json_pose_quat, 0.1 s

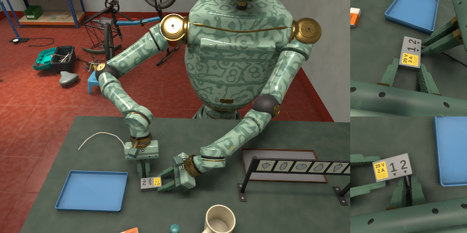R 550 -301 18, 42 8 -91, 19 -98 1, 13. L 574 -237 16, 15 -77 -61, -98 -19 0, 39. Camera 988 -141 751, -71 -8 -70, -10 99 -1
{"right": {"position": [0.550, -0.301, 0.018], "rotation": [0.017, -0.971, -0.095, -0.217], "gripper": 0.013}, "left": {"position": [0.574, -0.237, 0.016], "rotation": [0.279, 0.694, -0.570, 0.339], "gripper": 0.039}}

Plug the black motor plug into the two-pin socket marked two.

{"right": {"position": [0.549, -0.301, 0.018], "rotation": [0.017, -0.972, -0.095, -0.215], "gripper": 0.007}, "left": {"position": [0.576, -0.237, 0.015], "rotation": [0.275, 0.698, -0.567, 0.340], "gripper": 0.028}}
